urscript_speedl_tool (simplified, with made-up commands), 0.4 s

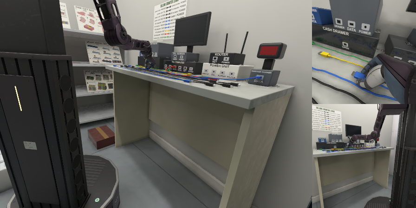R -57 77 1117, -30 85 43, 82 0 57, 8, tips 14 24 105, 13 53 106, 5 37 62, -8 33 55, -18 33 49. Base. Camera 939, 2 31 95, 100 -6 0

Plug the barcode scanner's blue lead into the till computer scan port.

speedl(in_tool([0.000, 0.000, 0.000, 0.00, 0.00, 0.00]), a=5)
rq_move(255)
set_thumb([0.004, 0.030, -0.011])
set_index([0.006, -0.029, -0.012])
set_middle([0.000, -0.001, -0.005])
set_ring([0.000, 0.001, -0.004])
set_little([0.000, 0.000, -0.004])
set_base([0.000, 0.000, 0.000])
